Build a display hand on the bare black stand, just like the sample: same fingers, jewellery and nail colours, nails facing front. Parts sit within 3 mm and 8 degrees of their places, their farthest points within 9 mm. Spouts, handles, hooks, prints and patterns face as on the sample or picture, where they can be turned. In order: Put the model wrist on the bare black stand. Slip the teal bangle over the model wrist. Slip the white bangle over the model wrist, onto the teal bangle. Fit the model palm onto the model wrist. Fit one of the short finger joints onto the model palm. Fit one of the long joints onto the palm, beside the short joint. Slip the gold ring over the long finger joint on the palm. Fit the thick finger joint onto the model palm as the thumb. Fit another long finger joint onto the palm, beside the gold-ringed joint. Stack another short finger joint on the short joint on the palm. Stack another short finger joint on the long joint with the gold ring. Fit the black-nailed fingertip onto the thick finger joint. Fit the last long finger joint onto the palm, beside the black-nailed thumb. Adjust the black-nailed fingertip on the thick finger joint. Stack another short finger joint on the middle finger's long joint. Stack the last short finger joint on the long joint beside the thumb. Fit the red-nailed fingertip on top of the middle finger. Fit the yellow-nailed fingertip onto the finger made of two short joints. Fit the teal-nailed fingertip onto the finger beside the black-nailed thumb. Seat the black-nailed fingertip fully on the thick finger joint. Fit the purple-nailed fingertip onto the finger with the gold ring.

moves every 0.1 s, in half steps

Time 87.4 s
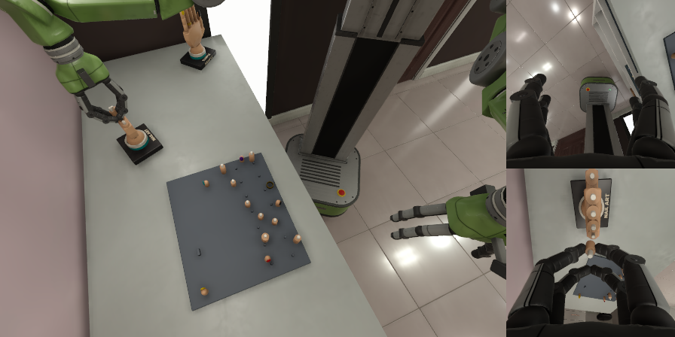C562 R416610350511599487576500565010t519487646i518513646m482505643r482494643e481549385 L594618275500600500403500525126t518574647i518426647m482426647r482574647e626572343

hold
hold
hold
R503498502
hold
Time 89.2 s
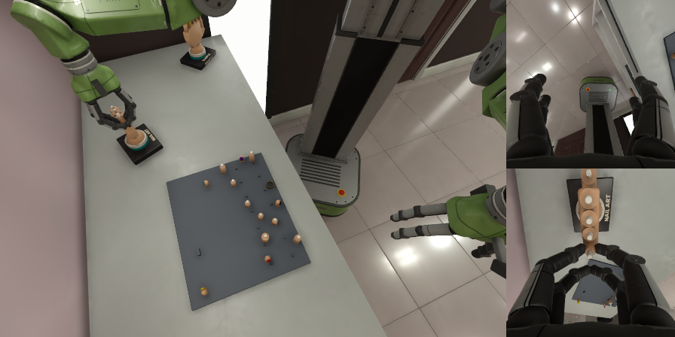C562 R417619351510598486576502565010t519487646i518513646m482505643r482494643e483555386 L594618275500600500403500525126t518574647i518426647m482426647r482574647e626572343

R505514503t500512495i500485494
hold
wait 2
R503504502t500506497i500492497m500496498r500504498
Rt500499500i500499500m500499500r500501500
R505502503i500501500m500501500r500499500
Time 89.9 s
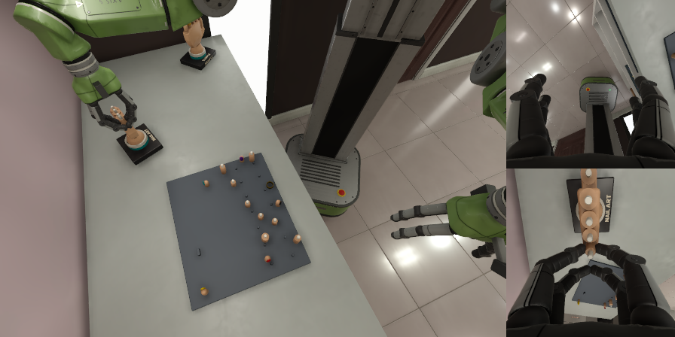C562 R417619351509599486576502565011t518487646i518514646m482506644r482493643e483555386 L594618275500600500403500525126t518574647i518426647m482426647r482574647e626572343

R505500503t500498500i500501500m500502500r500498500
R503496502t500498500i500502500m500502500r500498500
R503490502t500498500i500503500m500503500r500497500
R503476502t500494500i500507500m500510501r500491501
R506462501i500506500m500511502r500490502
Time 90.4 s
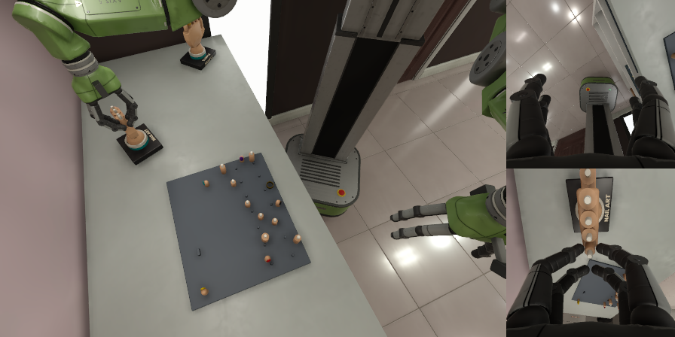C562 R417618351510599486576502565019t518483646i518517646m482510644r482489644e484555386 L594618275500600500403500525126t518574647i518426647m482426647r482574647e626572343

R511446502500496500500m500510502r500491502
R521442501502490501500m500507502r500494502
R550460497502478501500r500496501
R579484496502468501500
R595504496502464501500
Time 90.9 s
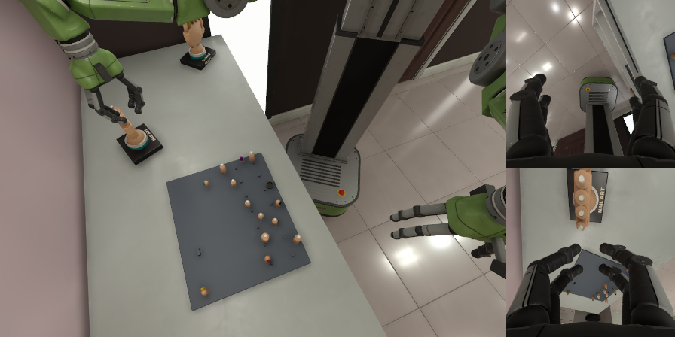C562 R426608351510599488566502575027t518479646i518521646m482521647r482479646e491556386 L594618275500600500403500525126t518574647i518426647m482426647r482574647e626572343

R598512495502464501500
R598520495502462501500
R595522493503462499500
R594524495503462499500
R593526497503462499500
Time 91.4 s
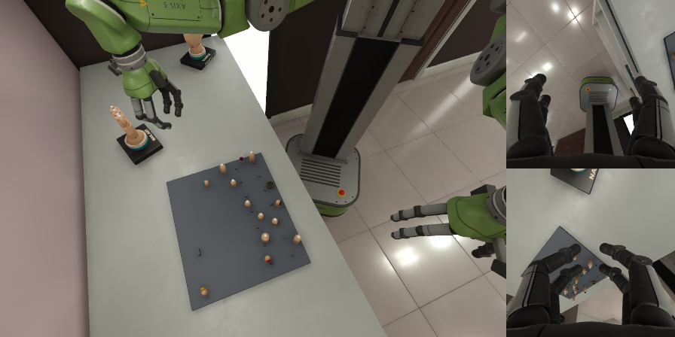C562 R450613349511599493538502592027t518479646i518521646m482521647r482479646e510565389 L594618275500600500403500525126t518574647i518426647m482426647r482574647e626572343

R594528495501462498500
R592528494502464497500
R592528494502464497500
R591530496501462498500
R591532496501462498500
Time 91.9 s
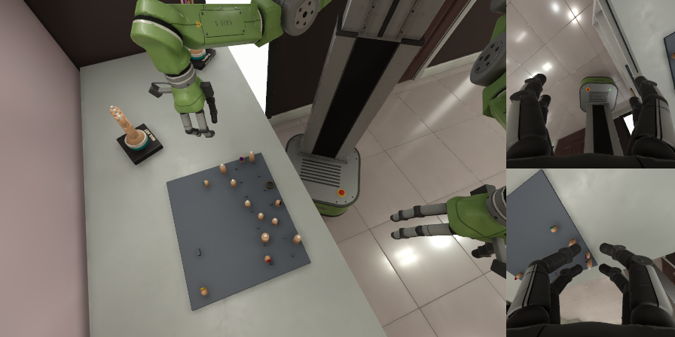C562 R474620347513599499505500600027t518479646i518521646m482521647r482479646e527570393 L594618275500600500403500525126t518574647i518426647m482426647r482574647e626572343

R591532496500464496500
R589534495500464496500
R586534496500464496500
R584536496500466496500
R576538497500468496500
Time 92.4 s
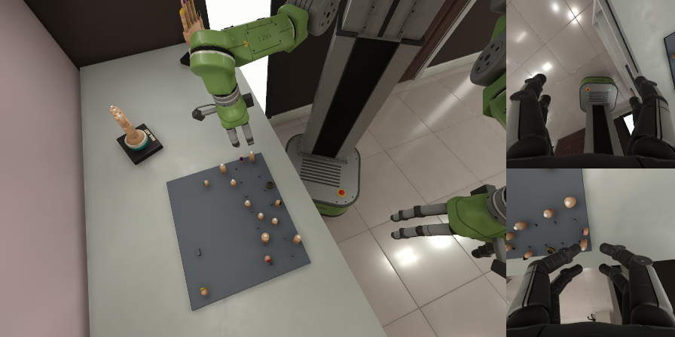C562 R497630346515599505472500596027t518479646i518521646m482521647r482479646e540574399 L594618275500600500403500525126t518574647i518426647m482426647r482574647e626572343

R558536497499474497500
R538532499499482497500
R519522500
R506514501
hold
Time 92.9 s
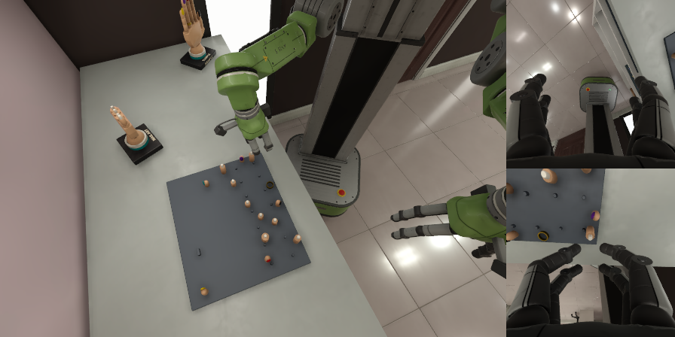C562 R506637345516598507459500591027t518479646i518521646m482521647r482479646e544577402 L594618275500600500403500525126t518574647i518426647m482426647r482574647e626572343

R501500503500500500500
hold
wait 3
R500500500
hold
R499500502
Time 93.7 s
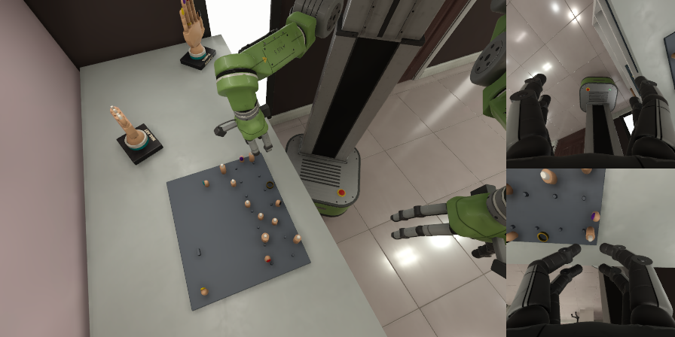C562 R506637345516598507459500591027t518479646i518521646m482521647r482479646e543577401 L594618275500600500403500525126t518574647i518426647m482426647r482574647e626572343

hold
hold
hold
R502518501
R502538501500498500500
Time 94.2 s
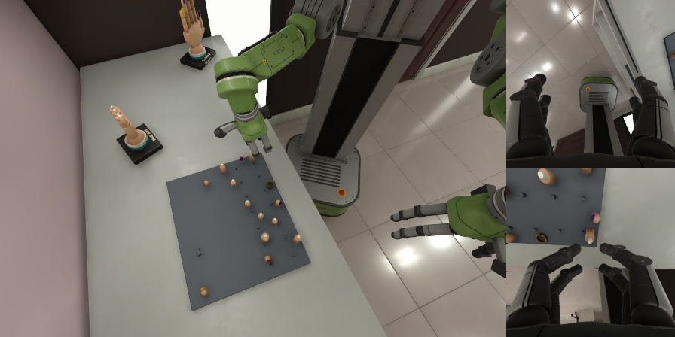C562 R506640345516598507459500591027t518479646i518521646m482521647r482479646e543578401 L594618275500600500403500525126t518574647i518426647m482426647r482574647e626572343

R500550500
R500550500499500502500
R502536501
R502518501
R501504503
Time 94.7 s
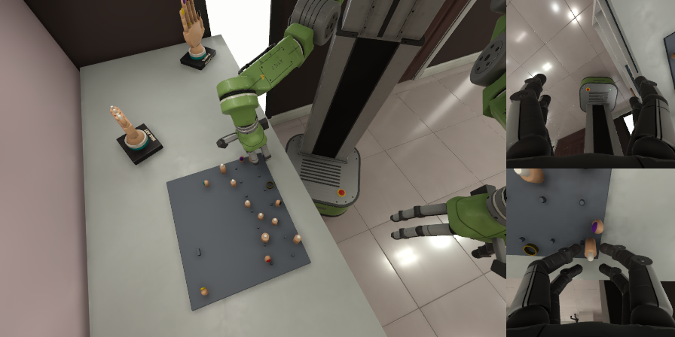C562 R505650345516598507458500591027t518479646i518521646m482521647r482479646e543582401 L594618275500600500403500525126t518574647i518426647m482426647r482574647e626572343

hold
hold
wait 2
R503500499t500505500i500495500m500495500r500505500
Rt500510500i500490500r500510500
Rt500507500i500493500m500495500
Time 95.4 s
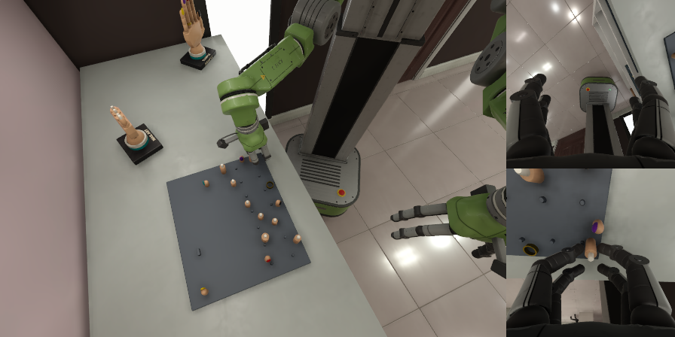C562 R505650345516599507458500591015t518485646i518516647m482517647r482484646e543582401 L594618275500600500403500525126t518574647i518426647m482426647r482574647e626572343

Rt500504500i500495500m500495500r500504500
Rt500499500i500500499m500495500r500503500
Rt500502499i500496498m500497499r500502499
Rt500507497i500490496m500493496r500508496
R502496501t500512495i500484494m500488494r500514494
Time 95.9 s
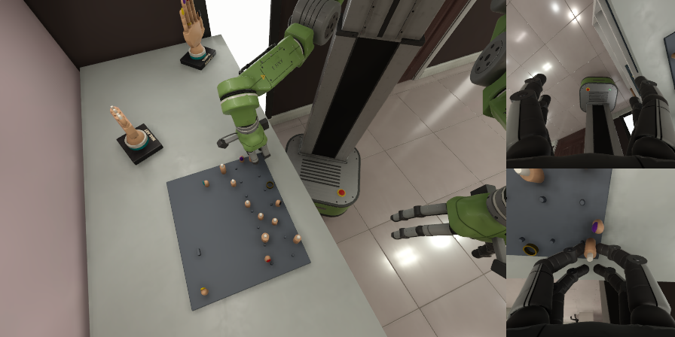C562 R505650345516599507458500591012t518486646i518514646m482510645r482492644e543582401 L594618275500600500403500525126t518574647i518426647m482426647r482574647e626572343

R502480501t500512495i500483493m500487494r500514494
R499462502500502500500i500484494m500491497r500509497
R481438505501512503500
R461422507501526503500r500507497
R439422508501534503500
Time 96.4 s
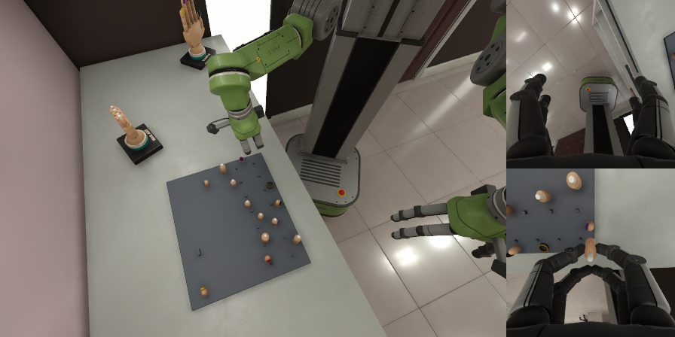C562 R500636345515599505470500595011t518487646i518514646m482507644r482495643e542578401 L594618275500600500403500525126t518574647i518426647m482426647r482574647e626572343

R422430510501538503500
R411440510501538503500
R408446510501538503500
R407450512499538502500
R404450513499538502500
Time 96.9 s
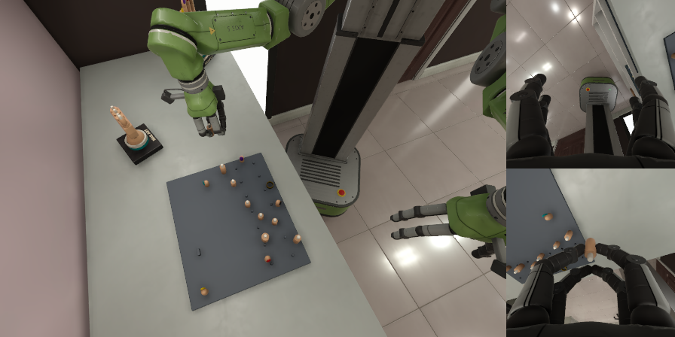C562 R476621348514599499505500600011t518487646i518514646m482507644r482495643e530571394 L594618274500600500403500525126t518574647i518426647m482426647r482574647e626572343

R404454513499538502500
R404456513501538503500
R404460513499538502500
R402460512499538502500
R401462513499538502500
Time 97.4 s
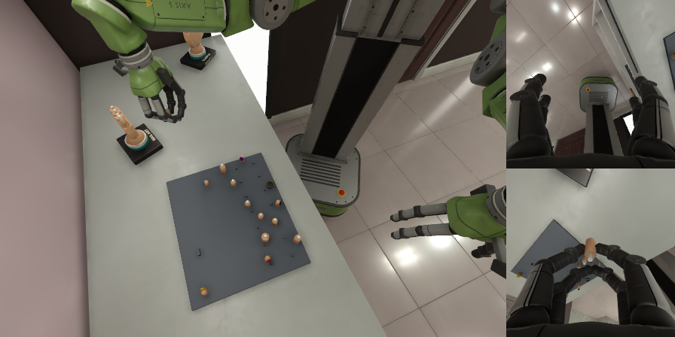C562 R449611351513599494539500592011t518487646i518514646m482507644r482495643e511564389 L594618275500600500403500525126t518574647i518426647m482426647r482574647e626572343

R400464512499538502500
R400466512499538502500
R402468512497536501500
R402472512498536499500
R408478510498534499500
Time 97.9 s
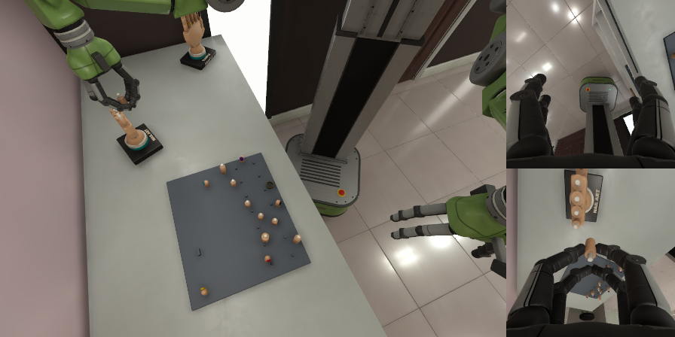C562 R422603354513599489568499574011t518487646i518514646m482507644r482495643e489553387 L594618275500600500403500525126t518574647i518426647m482426647r482574647e626572343

R428490508497528501500
R455504506499520502500
R479510504
R497510501
R504506500
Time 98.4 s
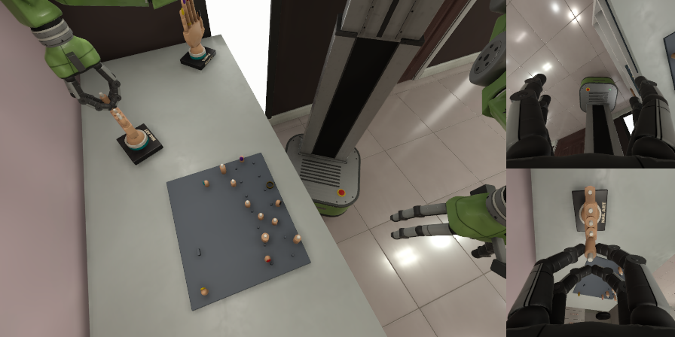C562 R413604354512599487576499565011t518487646i518514646m482507644r482495643e479546387 L594618275500600500403500525126t518574647i518426647m482426647r482574647e626572343

R504500500499500502500
hold
hold
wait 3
R506496501
hold
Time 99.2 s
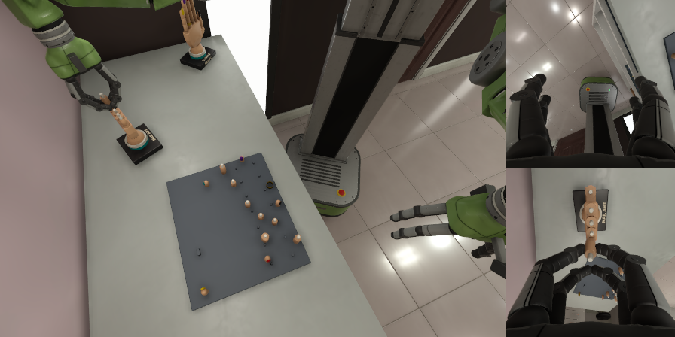C562 R413605354511599487576500565011t518487646i518514646m482507644r482495643e480547387 L594618275500600500403500525126t518574647i518426647m482426647r482574647e626572343

hold
hold
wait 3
R505512503499502502500
R506526506
R506532506501502503500
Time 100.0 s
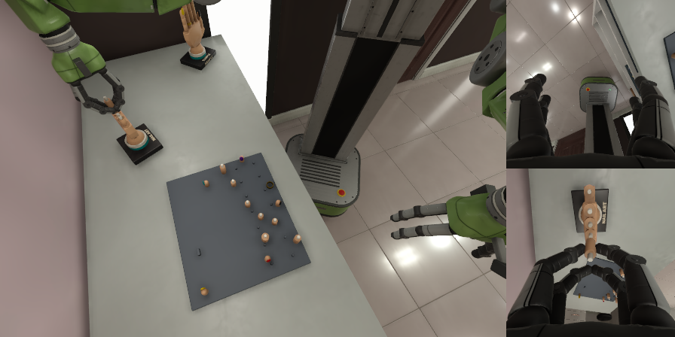C562 R413608355510599487576501565011t518487646i518514646m482507644r482495643e480549387 L594618275500600500403500525126t518574647i518426647m482426647r482574647e626572343

R502528504
R503528502
R503522502
R505518503
R503512502
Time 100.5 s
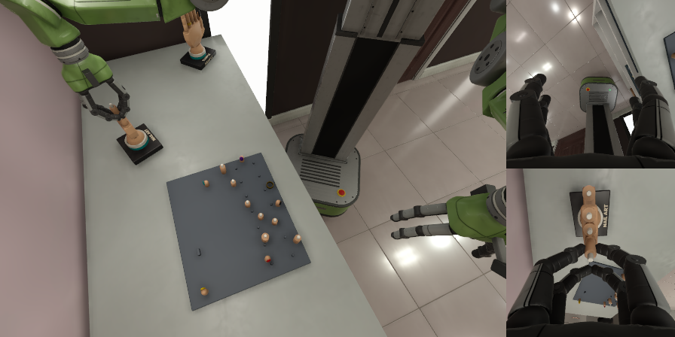C562 R413614355509599487577501564011t518487646i518514646m482507644r482495643e481552387 L594618275500600500403500525126t518574647i518426647m482426647r482574647e626572343

R503508502
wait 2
Rt500506498i500492497m500496498r500504498
R503502502t500499500i500499500m500499500r500501500
Ri500501500m500501500r500499500
R505500503t500498500i500501500m500502500r500498500
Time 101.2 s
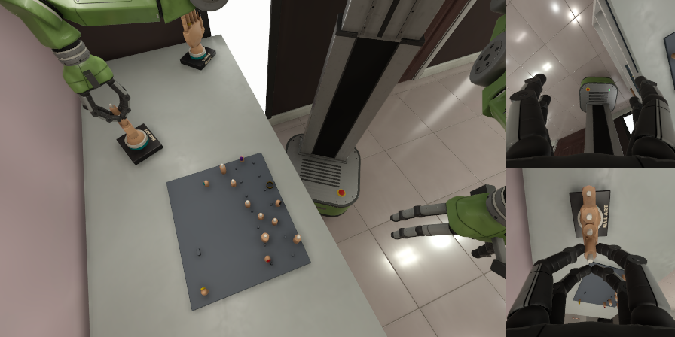C562 R413615355509599487577501564014t518485646i518515646m482508644r482494644e481552387 L594618275500600500403500525126t518574647i518426647m482426647r482574647e626572343

R503496502t500498500i500502500m500502500r500498500
R503490502t500498500i500503500m500503500r500497500
R506476501t500495500i500506500m500508501r500490501
R506462501i500505500m500509502r500488502
R503456502i500503500m500509502r500489502
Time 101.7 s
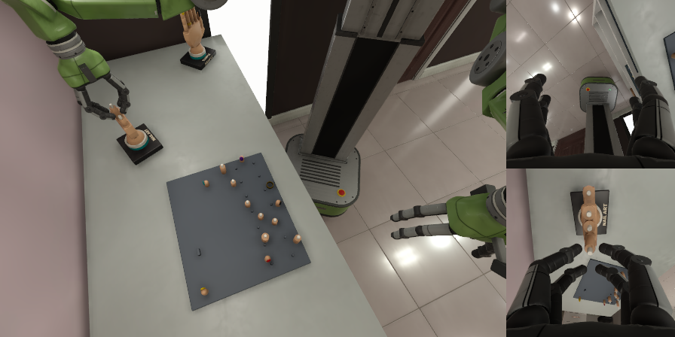C562 R413610355509599487577501564025t518480646i518521646m482516645r482484645e481552387 L594618275500600500403500525126t518574647i518426647m482426647r482574647e626572343

R503460502
R503474502
hold
Rm500501500
hold
Rt500499501m500501501r500498501
Rt500492503i500508503m500508503r500491503
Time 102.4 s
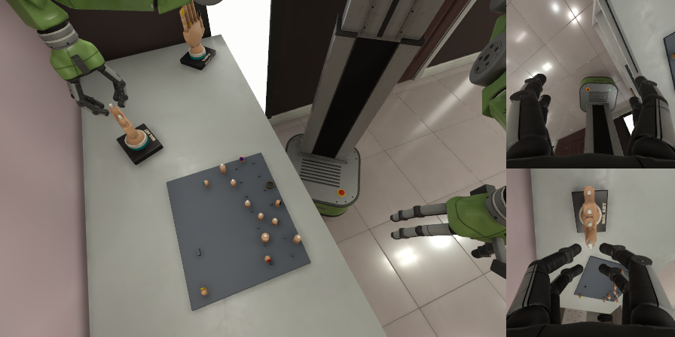C562 R413606355510599487577501564026t518479646i518521646m482521646r482480646e481549387 L594618275500600500403500525126t518574647i518426647m482426647r482574647e626572343

Rt500475505i500525505m500525505r500475505
Rt500458502i500542502m500542502r500458502
Rt500458498i500544498m500544498r500456498
Rt500473496i500532495m500532495r500468495
Rt500484496i500516496r500484496
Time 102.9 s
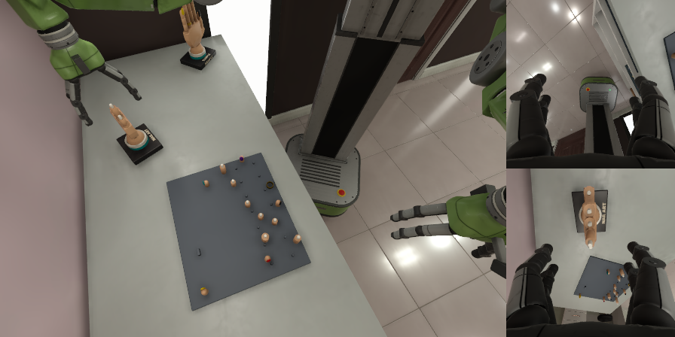C562 R413606355510599487577501564121t518432648i518568649m482568649r482432649e481549387 L594618275500600500403500525126t518574647i518426647m482426647r482574647e626572343

Rt500493498
hold
Rt500500499
R506500501t500505500i500498500m500497500r500502500
R527506493500504500500t500510500i500492500m500492500r500508500
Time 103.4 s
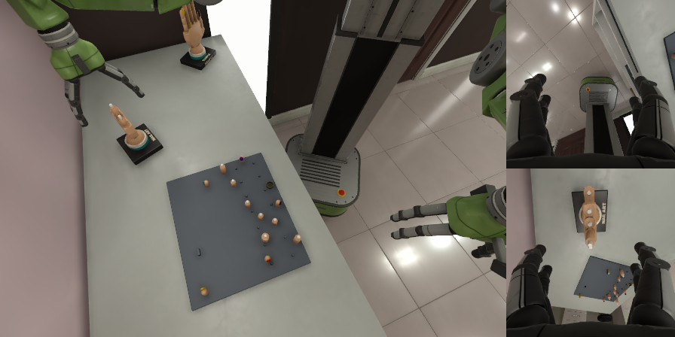C562 R414606355510599487577501564126t518426646i518573647m482573647r482427647e481550387 L594618275500600500403500525126t518574647i518426647m482426647r482574647e626572343

R554514483502510501500t500513500i500489500m500488500r500512500
R581522474502514501500t500511500i500490500m500489500r500511500
R597526467504516500500t500508500i500490499m500489499r500510499
R602530465505518499500t500505500i500490499m500489499r500511499
R603532464503518499500t500504500i500490500m500489500r500511500
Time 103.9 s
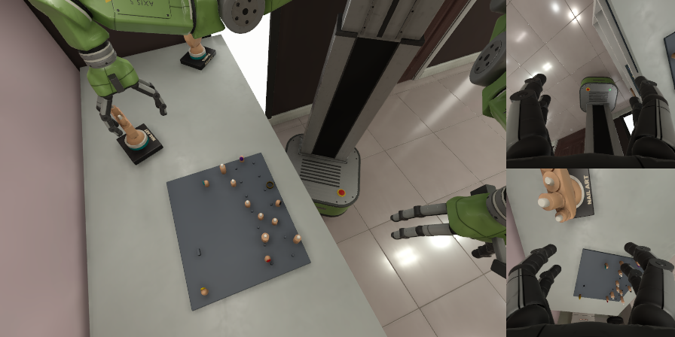C562 R433612347507599489584500554098t518442647i518557647m482556647r482444647e498565386 L594618275500600500403500525126t518574647i518426647m482426647r482574647e626572343

R600532464503518499500t500505500i500488500m500488499r500512500
R600532464504518498500t500507500i500488497m500487495r500513495
R600532464504518498500t500508500i500488494m500488491r500512492
R600534464504516500500t500509500i500488487m500487485r500512486
R600532464504516500500t500509497i500488487m500489489r500511488
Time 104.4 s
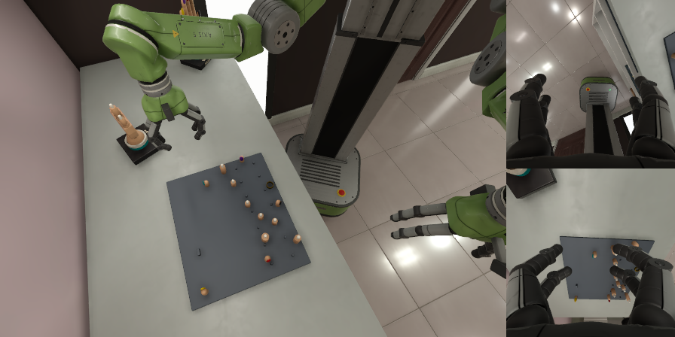C562 R459621337505599491592499539070t518452647i518538641m482536638r482463639e518578387 L594618275500600500403500525126t518574647i518426647m482426647r482574647e626572343

R600532464503518499500t500509493i500489490m500489493r500510492
R599534466503518499500t500509490i500490496m500495498r500509497
R599536466503518499500t500511487i500498498m500496499r500503499
R598534465502518501500t500511490i500496499m500497499r500504499
R598536465502518501500t500509494m500497500r500502500
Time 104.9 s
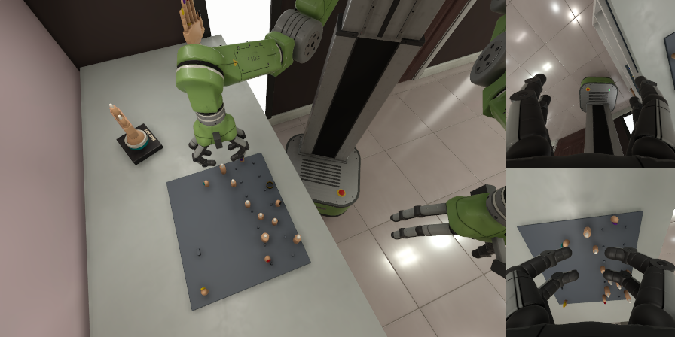C562 R485630328502600494597499524042t518469633i518527631m482526631r482474631e532586389 L594618275500600500403500525126t518574647i518426647m482426647r482574647e626572343

R598536465503518499500t500506498i500497500r500502500
R598536465503518499500t500494504i500498500m500498500r500502500
R595538466502518501500t500503500m500499500r500501500
R587540470500516500500
R566536479500512500500
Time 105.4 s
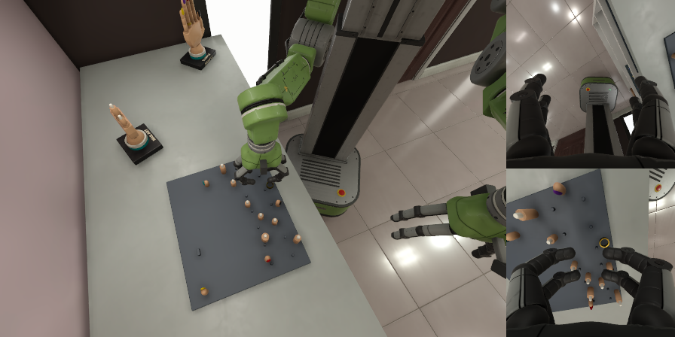C562 R510641318500600496600500508034t518474632i518524630m482524631r482477631e541591390 L594618275500600500403500525126t518574647i518426647m482426647r482574647e626572343

R543530486500510500500t500502499
R520522493
R505514499
R502506501
hold
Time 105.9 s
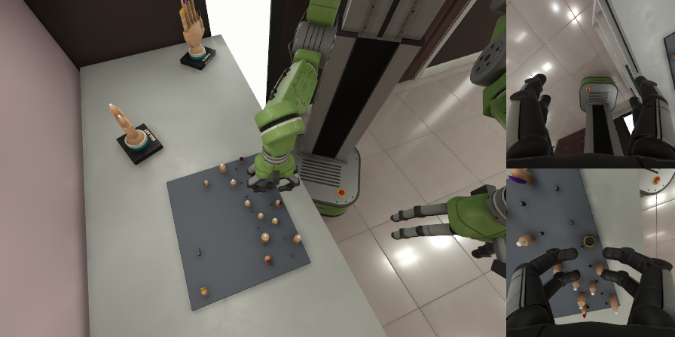C562 R515646316500600496600500503031t518476631i518524630m482524631r482477631e543592390 L594618275500600500403500525126t518574647i518426647m482426647r482574647e626572343

R501498503
hold
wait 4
R497500501
hold
hold
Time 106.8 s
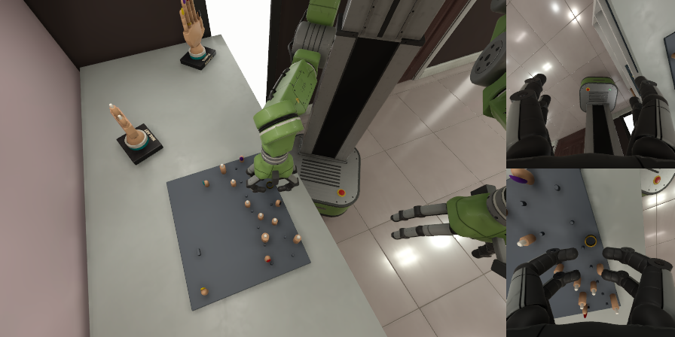C562 R515647316500600496600500503031t518476631i518524630m482524631r482477631e543592390 L594618275500600500403500525126t518574647i518426647m482426647r482574647e626572343

R501498503
hold
R501502503
R502516501
R502534501
R502546501
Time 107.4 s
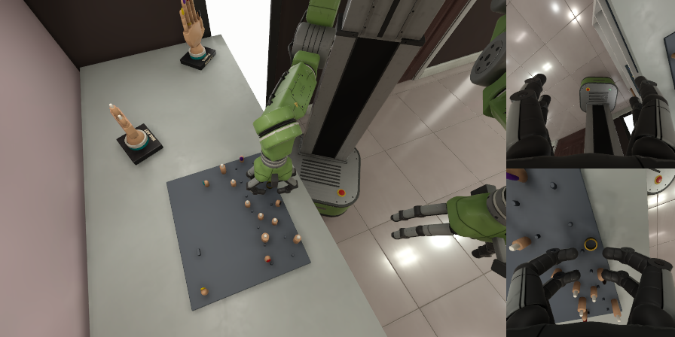C562 R515652316500600496600500503031t518476631i518524630m482524631r482477631e543593390 L594618275500600500403500525126t518574647i518426647m482426647r482574647e626572343

R502546501500500500500
R502532501
R502516501
hold
hold
hold
